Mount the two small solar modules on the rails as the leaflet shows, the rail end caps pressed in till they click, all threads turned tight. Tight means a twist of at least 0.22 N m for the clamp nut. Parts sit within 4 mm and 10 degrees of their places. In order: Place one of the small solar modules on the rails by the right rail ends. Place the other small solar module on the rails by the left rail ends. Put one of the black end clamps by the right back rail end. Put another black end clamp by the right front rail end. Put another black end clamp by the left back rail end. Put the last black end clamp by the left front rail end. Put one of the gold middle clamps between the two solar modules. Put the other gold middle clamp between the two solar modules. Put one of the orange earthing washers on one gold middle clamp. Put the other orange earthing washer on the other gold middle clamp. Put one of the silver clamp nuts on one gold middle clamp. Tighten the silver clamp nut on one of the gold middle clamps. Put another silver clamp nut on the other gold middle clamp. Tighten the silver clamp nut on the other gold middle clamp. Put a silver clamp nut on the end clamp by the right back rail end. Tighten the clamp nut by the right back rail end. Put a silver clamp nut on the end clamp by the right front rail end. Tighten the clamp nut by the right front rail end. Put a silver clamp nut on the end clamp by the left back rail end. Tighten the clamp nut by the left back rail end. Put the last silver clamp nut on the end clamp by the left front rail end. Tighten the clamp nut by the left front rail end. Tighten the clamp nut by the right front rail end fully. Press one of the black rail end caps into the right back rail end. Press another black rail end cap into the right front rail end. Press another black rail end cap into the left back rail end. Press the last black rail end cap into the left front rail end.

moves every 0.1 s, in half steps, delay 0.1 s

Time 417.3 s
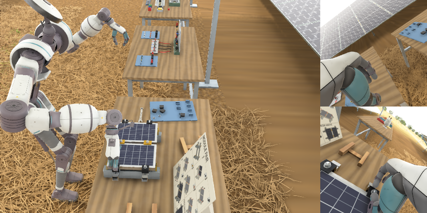C535 R454785519499600500505500400009t523538633i528579636m509555583e347704515 L429740815500600500400500503040t521472653i533411655m509412655e321758842

R500500498500444498500m500500507
Rm500499506
R502500500
hold
R500500500500500498500t500501500i500499500
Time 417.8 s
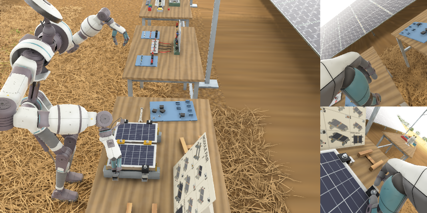C535 R454785519499600500537500407016t524533633i526584635m509554592e335701513 L430740815500600500400500503040t521472653i533411655m509412655e321758842

R500500500500496498500t500505500i500495500
R500498500500490500500
R500498500500488500500i500496500
R502500500500488500500i500496500
R500502498500492500500t500501500i501495500
